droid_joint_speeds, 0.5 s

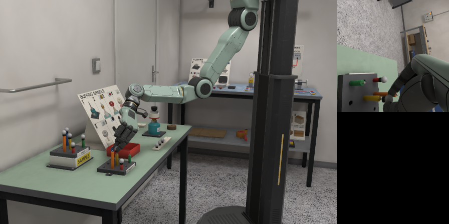R joints -14 30 65 41 -65 -106, 730 282 97, 55 12 -82, -19 98 2, 5, tips 19 38 148, 21 71 151, 8 54 78, -13 50 69. Torso joints 690. Base. Camera 831 1620 523, -22 -95 -21, -97 22 2

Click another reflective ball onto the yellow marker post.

[0.00, 0.00, -0.03, 0.01, 0.03, -0.02, 1.00, 0.003, -0.001, 0.001, 0.000, 0.000, 0.000, 0.000, 0.000, 0.000, 0.000, 0.000, 0.000, 0.000, 0.000, 0.000, 0.000]
